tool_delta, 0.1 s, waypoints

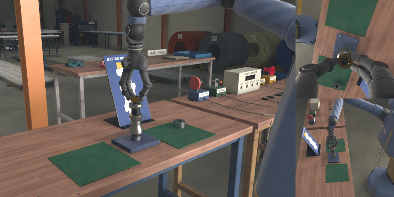R -47 299 1191, 1 100 0, -80 1 60, 32, tips 0 -29 176, 15 26 178, -15 27 177. Base. Camera 508, 0 25 97, 100 -1 0

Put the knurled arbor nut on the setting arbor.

R500501500499500496485t500507498i500497499m500497500 B500500500
